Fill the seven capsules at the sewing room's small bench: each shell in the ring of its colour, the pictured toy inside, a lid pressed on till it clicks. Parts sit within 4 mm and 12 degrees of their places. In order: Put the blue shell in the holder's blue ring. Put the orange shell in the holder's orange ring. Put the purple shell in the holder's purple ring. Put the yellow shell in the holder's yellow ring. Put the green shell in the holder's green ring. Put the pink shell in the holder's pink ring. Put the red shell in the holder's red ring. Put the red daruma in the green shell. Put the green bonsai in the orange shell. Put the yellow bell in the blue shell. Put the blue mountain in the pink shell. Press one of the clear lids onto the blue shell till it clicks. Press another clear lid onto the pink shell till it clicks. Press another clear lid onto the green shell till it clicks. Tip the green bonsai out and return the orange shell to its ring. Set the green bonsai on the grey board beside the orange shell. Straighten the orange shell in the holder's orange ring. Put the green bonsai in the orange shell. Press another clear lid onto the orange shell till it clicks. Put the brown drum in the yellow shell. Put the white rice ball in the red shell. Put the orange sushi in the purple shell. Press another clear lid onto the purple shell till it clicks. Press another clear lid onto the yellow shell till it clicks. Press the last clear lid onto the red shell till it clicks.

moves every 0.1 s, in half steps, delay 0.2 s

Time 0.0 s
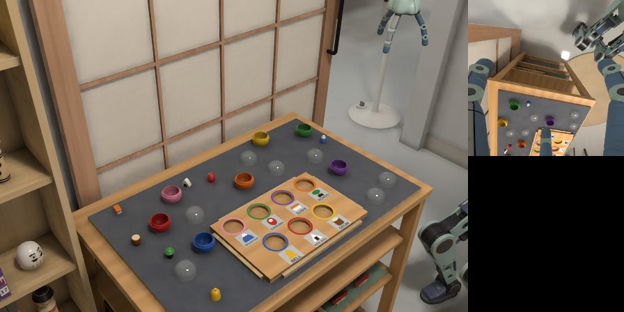C535 R625643601500600500538499408142t500418647i571541647m429541647e694559552

hold
B501501501
B504505503
B508510507
B511515510
B515520513
B518524516
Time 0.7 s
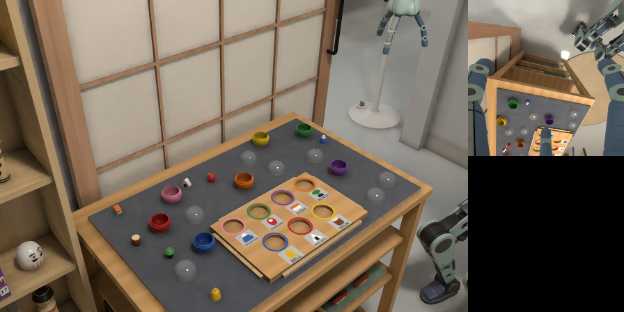C535 R623643596500600499540499408142t500418647i571541647m429541647e693559547

B521528519
B523530520
B525533522
B526535524
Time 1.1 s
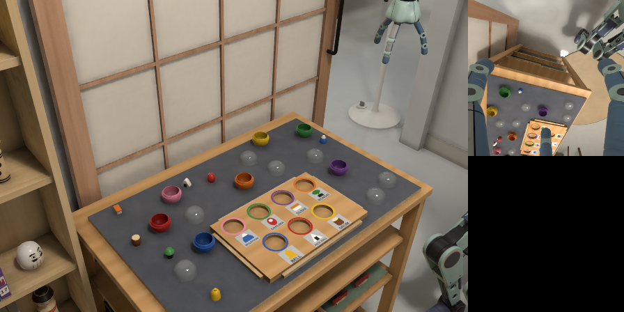C535 R618643578500600499544499410142t500418647i571541647m429541647e689559532

B527537525
B528538525
B528538525
B527537525
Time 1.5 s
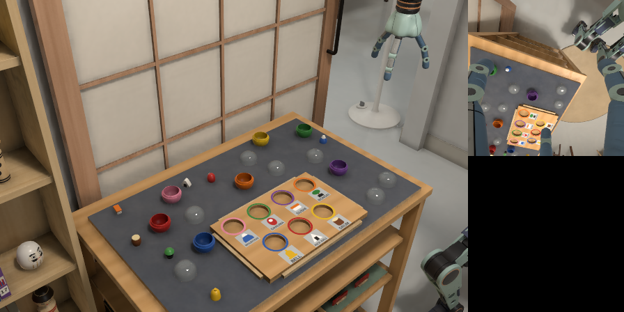C535 R611643552500600500551500414142t500418647i571541647m429541647e686559510

B526535524
B525533522
B523531520
B521528519
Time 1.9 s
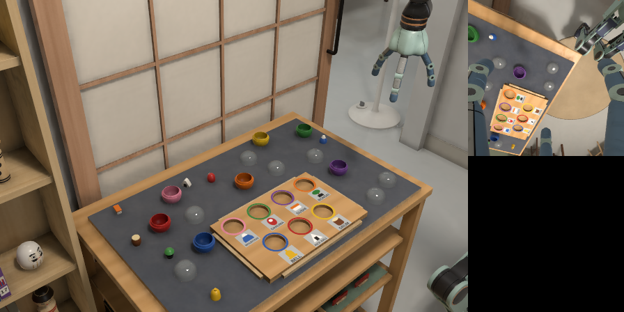C535 R607643527500600500556500417142t500418647i571541647m429541647e684559494

B518523516
B515519513
B511515510
B508511507
